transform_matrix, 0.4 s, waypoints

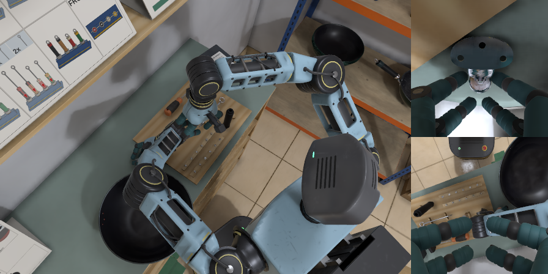R 404 73 370, 0 0 -100, 0 100 0, 13, tips 19 -15 109, 19 15 109, -19 15 109, -19 -15 109. L 557 215 31, 24 63 -74, -93 36 0, 27, tips 18 21 131, 19 -22 131, -19 -11 131, -19 11 131. Base. Camera 105 348 1090, 32 -34 -88, -60 -80 9
right matrix: -1.000 0.000 -0.002 0.404 0.000 1.000 -0.002 0.073 0.002 -0.002 -1.000 0.370; gripper: 0.013; thumb: 0.019 -0.015 0.109; index: 0.019 0.015 0.109; middle: -0.019 0.015 0.109; ring: -0.019 -0.015 0.109
left matrix: -0.267 -0.935 0.235 0.557 -0.692 0.356 0.628 0.215 -0.670 0.005 -0.742 0.031; gripper: 0.027; thumb: 0.018 0.021 0.131; index: 0.019 -0.022 0.131; middle: -0.019 -0.011 0.131; ring: -0.019 0.011 0.131
base: 0.000 0.000 0.000

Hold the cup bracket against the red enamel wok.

right matrix: -1.000 0.000 -0.001 0.404 0.000 1.000 -0.002 0.073 0.001 -0.002 -1.000 0.370; thumb: 0.019 -0.014 0.109
left matrix: -0.287 -0.929 0.233 0.556 -0.730 0.370 0.574 0.217 -0.620 -0.006 -0.785 0.032; gripper: 0.026; thumb: 0.018 0.022 0.131
